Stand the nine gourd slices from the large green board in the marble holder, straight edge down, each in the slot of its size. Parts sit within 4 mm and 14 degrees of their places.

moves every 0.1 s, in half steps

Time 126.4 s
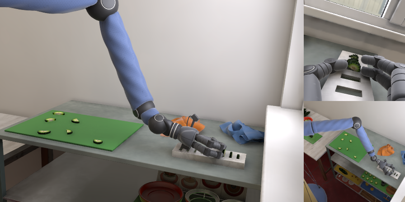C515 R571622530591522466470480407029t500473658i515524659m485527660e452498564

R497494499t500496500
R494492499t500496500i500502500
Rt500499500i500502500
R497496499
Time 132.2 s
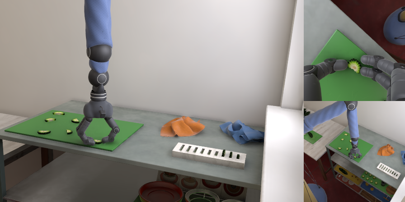C515 R453631558500600500404500473028t500474658i515523659m485525659e447434547

Rm500495499
Rt500504499i500498500
R499498498m500495499
hold
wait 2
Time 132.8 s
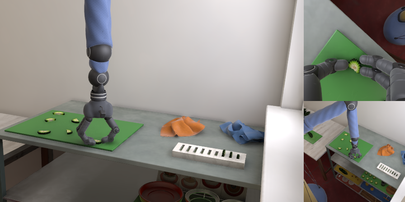C515 R453631558500600500404500473025t500475658i515521658m485524660e447434547

R499498498
Rt500501500i500501501m500497500
hold
R499494498
R499490498
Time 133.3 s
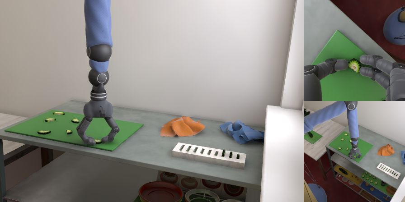C515 R454630558500600500404500473025t500475658i515521659m485524660e447434547

R499484498
R499480498
R496484498
hold
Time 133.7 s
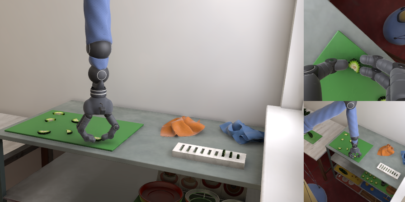C515 R453628557500600500404500473025t500475658i515521659m485524660e446431546

R499498498
hold
hold
hold
R505488508
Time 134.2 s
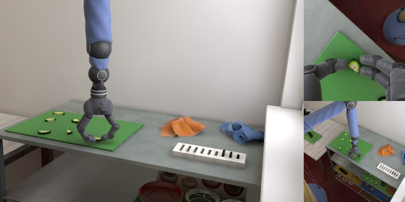C515 R454628558500600500404500473025t500475658i515521659m485524660e446431546

R515480516500498500500
R534472519499494498500
R546472516498492497500
R555472507497488492500
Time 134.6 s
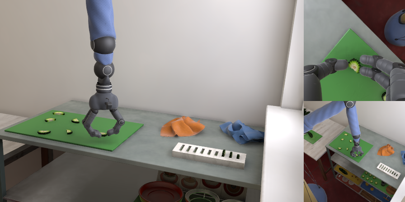C515 R460623561501600499405501469025t500475658i515521659m485524660e444428546

R553476501495484489500
R553480497496482486500
R549482495493482485500
R547486491492482484500
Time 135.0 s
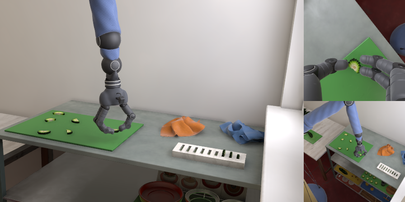C515 R472619561510599496410507457025t500475658i515521659m485524660e442425548

R547486491492482484500
R544488491492482484500
R543488489489484483500
R542490487489484483500
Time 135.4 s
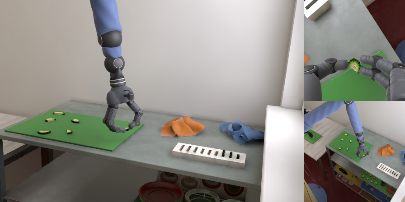C515 R482617560522597492417514446025t500475658i515521659m485524660e440425553

R541490490489482483500
R542492487489482483500
R542492487489484483500
R540492488487484484500
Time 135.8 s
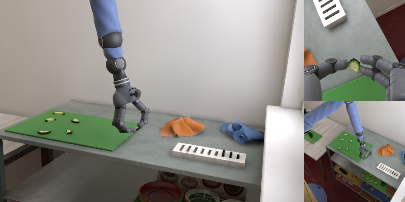C515 R491615557534593488427518434025t500475658i515521659m485524660e438427557

R541490486486484483500
R541492486486484483500
R540494484485486484500
R540494484485486484500
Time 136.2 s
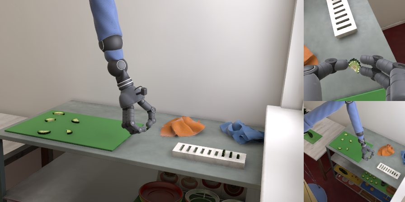C515 R501614555546587483437518425025t500475658i515521659m485524660e437431562

R541494486485486484500
R541494486486486485500
R540496484485486484500t500502500i500499500m500496498
R541494483483486485500
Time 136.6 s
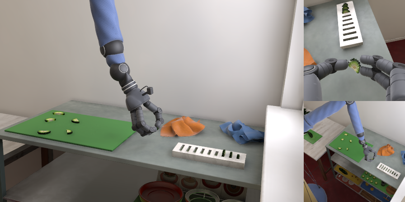C515 R510613552557579479447516416025t500475658i515521659m485524660e437436567

R541496486483488485500
R541496483483488485500
R539496482483488485500
R541496483482488483500
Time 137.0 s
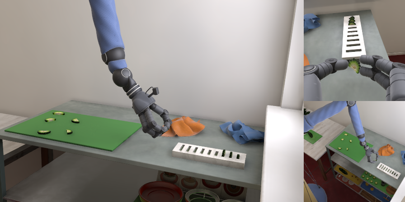C515 R519612549567570475457510410025t500475659i515521659m485523660e438443570

R541498483482488483500
R543498482482490483500
R543498482480490484500t500502499
R545498481481490486500t500503499
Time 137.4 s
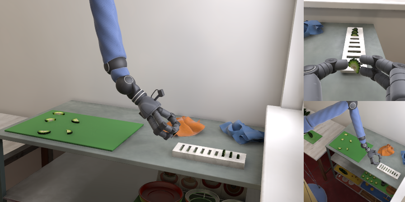C515 R529612546576559472465502406025t500475659i515520659m485523660e441453573

R545498481483492485500
R545498478482492483500
R545500478480492484500
R546502480480494484500
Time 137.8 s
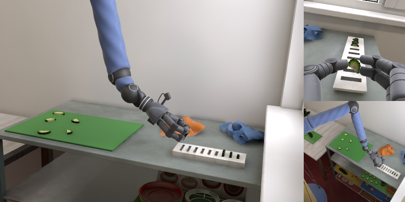C515 R539612542583547470470492405024t500475659i515520659m485523660e444463573

R549502480482494483500
R550504477482494483500
R551504476485496484500
R549506476487498484500
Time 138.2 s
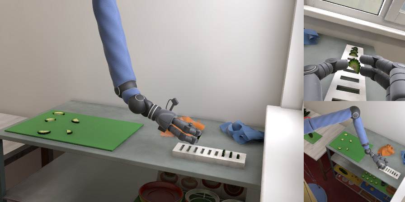C515 R550613538589533467472483406024t500475659i515520659m485523660e447476571

R547506477489498486500
R544508479493498490500
R539510482497498492500
R529510486m500497499
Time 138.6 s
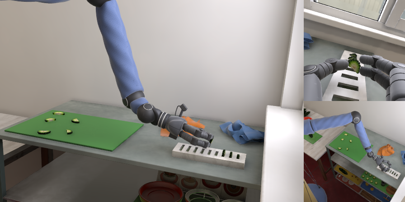C515 R560615534591525467471480406024t500475659i515520659m485523660e450487569

R520506490
R510502493
hold
hold
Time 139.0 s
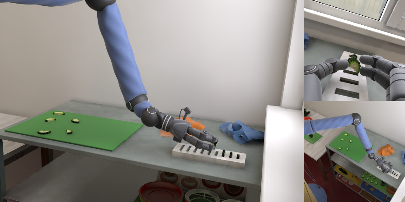C515 R563617533591524467471480406024t500475659i515520659m485523660e450490568

R499496498
hold
hold
R501504497502498499500
R504512495502494499500
